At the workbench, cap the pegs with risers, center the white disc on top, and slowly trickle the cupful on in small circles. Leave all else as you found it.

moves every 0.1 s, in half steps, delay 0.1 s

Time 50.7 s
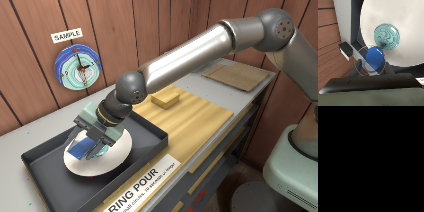C537 R444596328431570481573567484055e568533367

R510500516
R502500518
R496500519498500500500
R491500516
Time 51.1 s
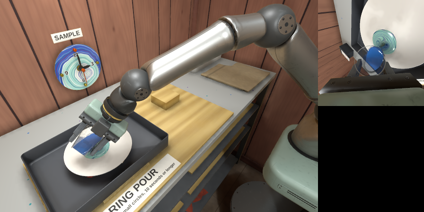C537 R445596332431569480572567482055e569531370

R489500515498502502500
R484500510
R480498504498502500500
R481500498498502500497
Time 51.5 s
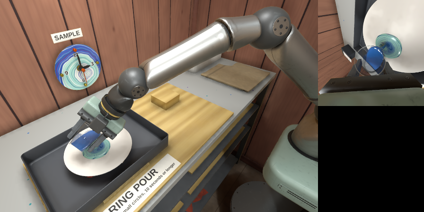C537 R442596335430569480571567481055e567533371

R484500493
R490498494
hold
hold
